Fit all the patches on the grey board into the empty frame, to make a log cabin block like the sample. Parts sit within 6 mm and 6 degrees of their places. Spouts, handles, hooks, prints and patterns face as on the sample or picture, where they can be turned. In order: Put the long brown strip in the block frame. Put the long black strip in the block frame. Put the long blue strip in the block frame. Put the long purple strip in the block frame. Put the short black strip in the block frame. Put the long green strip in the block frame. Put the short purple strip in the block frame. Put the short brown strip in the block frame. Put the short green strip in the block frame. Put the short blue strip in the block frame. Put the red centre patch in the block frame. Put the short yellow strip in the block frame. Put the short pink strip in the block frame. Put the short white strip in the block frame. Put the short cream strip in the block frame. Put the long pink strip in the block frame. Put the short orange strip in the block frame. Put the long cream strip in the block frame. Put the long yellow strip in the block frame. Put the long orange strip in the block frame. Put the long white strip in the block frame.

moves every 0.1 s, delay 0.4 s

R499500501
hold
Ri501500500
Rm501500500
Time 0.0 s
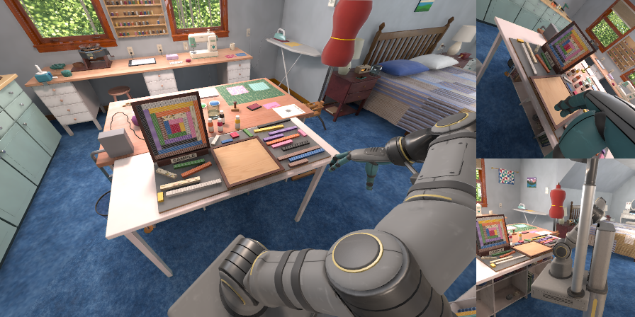C544 R578595329500600500427500569081t513490603i520589604m505590605e541561263

Ri502500500m502500500
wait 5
R499502501
R499507501e500507500
R499511501e500512500
R499510500e500513500
hold
hold
hold
hold
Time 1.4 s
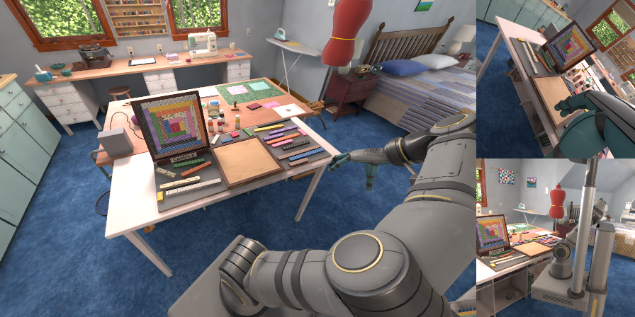C544 R578596329500600500427500569081t513490603i520589604m505590605e541562263

hold
Re497497503
Re495495506
hold
hold
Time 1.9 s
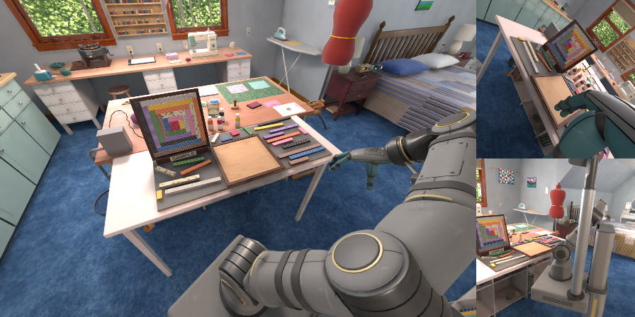C544 R578595329500600500427500569081t513490603i520589604m505590605e541561262

hold
hold
B500495497
B501487492
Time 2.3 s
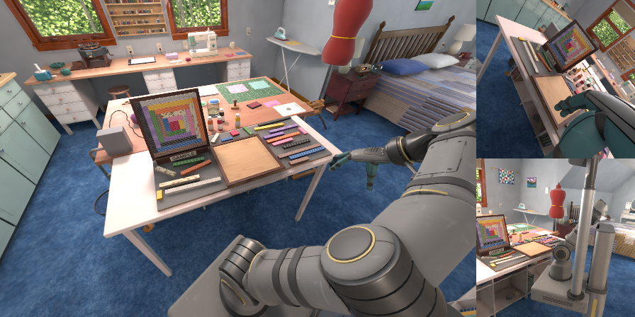C544 R578595329500600500427500569081t513490603i520589604m505590605e540560264

B501476485
B502466478
B502456472
B502448467
B501441463
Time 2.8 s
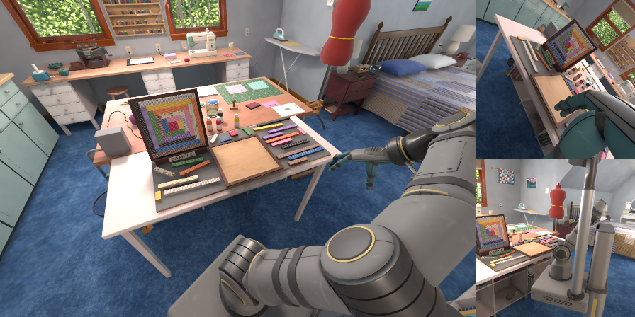C544 R578595329500600500427500569081t513490603i520589604m505590605e541560266

B501436459
B502432456
R500500502 B502429455
B502429455
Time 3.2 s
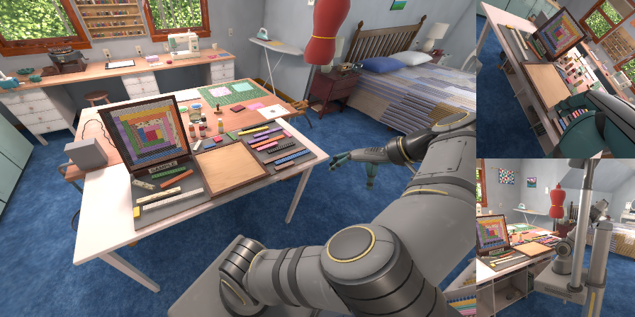C544 R578595329500600500427500569081t513490603i520589604m505590605e542560266

B501430455
B501433457
B502436460
B502442463
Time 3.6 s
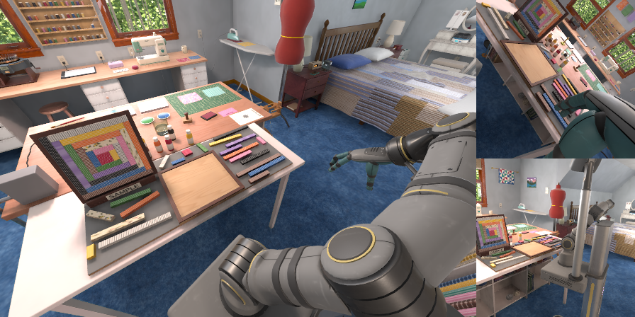C544 R578595329500600500427500569081t513490603i520589604m505590605e543560266

B502450468
B501459473
B501468479
B501478486
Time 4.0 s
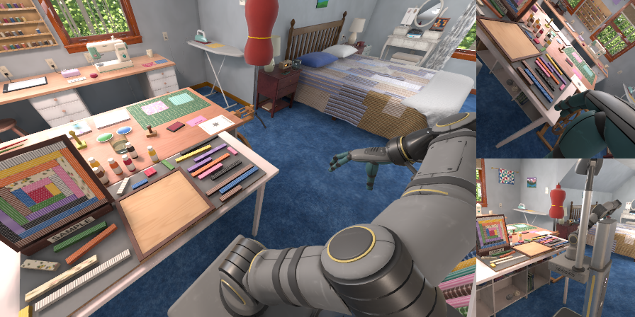C544 R578595329500600500427500569081t513490603i520589604m505590605e542560266

B501488493
hold
hold
hold
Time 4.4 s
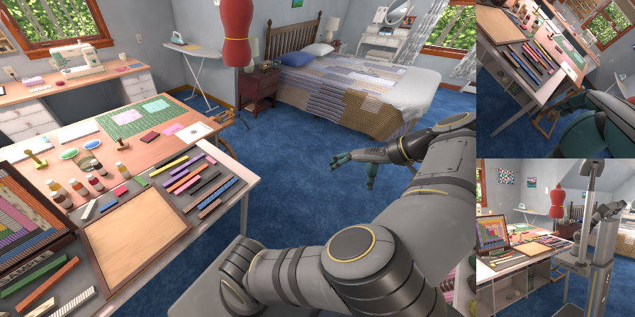C544 R578595329500600500427500569081t513490603i520589604m505590605e540560264

hold
R498500502i500499500
R492502503t500506501i500491501m500494500
R484505505t500511501i500486501m500488500
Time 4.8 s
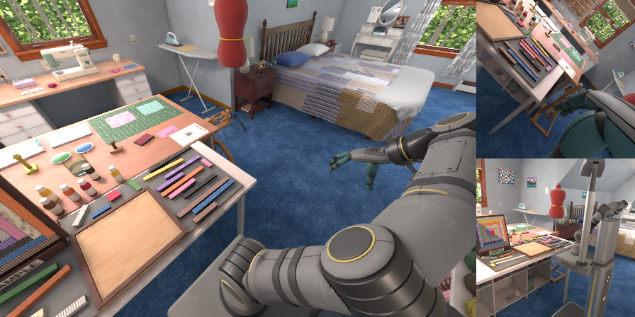C544 R578595329500600500427500569081t513490603i520589604m505590605e540560264

R472510509t500512501i500487500m500488500
R462514512t500512500i500488500m500488500
R452518515t500511500i500488500m500488500
R447521516t500512500i500488500m500488500
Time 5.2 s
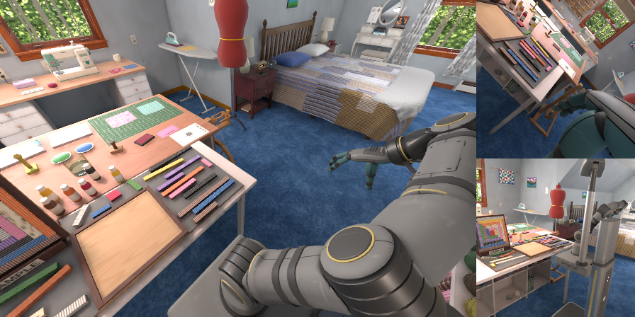C544 R576596330500600500427500569079t513493604i520583605m505586605e538559264

R444522517t500512500i500495500m500488500
R443521517t500509500i500495500m500495500
R443521517t500503500m500495500
R443521517i500499500m500499500
